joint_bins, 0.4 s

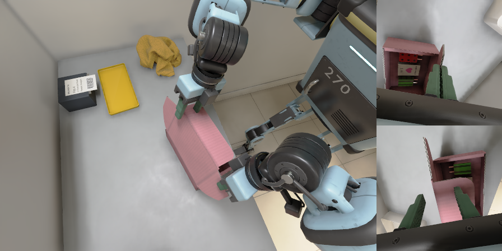R joints 119 34 -86 100 80 -86 -32, 558 -133 223, 29 5 -95, -94 -15 -30, 53. L joints 114 27 -84 101 73 -86 -8, 549 78 195, 33 -7 -94, 93 16 32, 2. Torso joints 429. Base. Camera 671 80 646, -20 -37 -91, -92 39 5

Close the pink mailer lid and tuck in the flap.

116 124 122 119 116 139 125 56 122 127 131 140 115 121 214 0 128 128 128 128
